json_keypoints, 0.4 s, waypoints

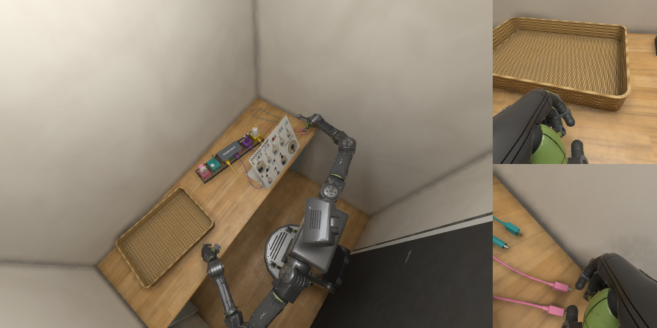R 348 -757 62, 10 17 -98, 19 -97 -15, 13, tips 17 27 107, 17 67 108, 7 43 75, -10 40 66, -21 39 59. L 478 281 98, 4 -54 -84, -95 -29 13, 11, tips 17 -29 106, 17 -66 108, 6 -44 74, -10 -40 66, -21 -39 60. Base. Camera 155 274 1449, 28 -36 -89, -86 -50 -7
{"right": {"points": [335.8, -777.5, 179.8, 344.8, -740.7, 64.8, 351.0, -772.5, 59.7], "thumb": [17.0, 27.1, 106.7], "index": [17.2, 66.7, 107.8], "middle": [6.6, 43.2, 74.7], "ring": [-9.5, 39.9, 66.4], "little": [-21.4, 39.1, 59.4]}, "left": {"points": [472.8, 344.9, 199.6, 463.4, 276.2, 100.5, 492.8, 285.1, 96.3], "thumb": [17.1, -28.6, 106.1], "index": [17.5, -65.6, 107.7], "middle": [5.8, -43.6, 74.3], "ring": [-10.2, -40.3, 66.1], "little": [-21.1, -38.8, 59.9]}, "base": [0.0, 0.0, 0.000]}

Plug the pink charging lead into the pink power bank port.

{"right": {"points": [360.3, -795.0, 123.7, 369.0, -757.7, 8.8, 375.5, -789.8, 3.6], "thumb": [17.0, 27.0, 106.7], "index": [16.7, 66.7, 107.7], "ring": [-9.5, 39.9, 66.5], "little": [-21.4, 39.2, 59.2]}, "left": {"points": [473.2, 344.8, 199.5, 463.8, 276.1, 100.4, 493.1, 285.0, 96.2], "thumb": [17.0, -28.5, 106.2], "index": [17.4, -65.1, 107.6], "middle": [5.7, -43.7, 74.5], "ring": [-10.3, -40.4, 66.1], "little": [-20.7, -38.7, 59.9]}, "base": [0.0, -0.1, 0.000]}
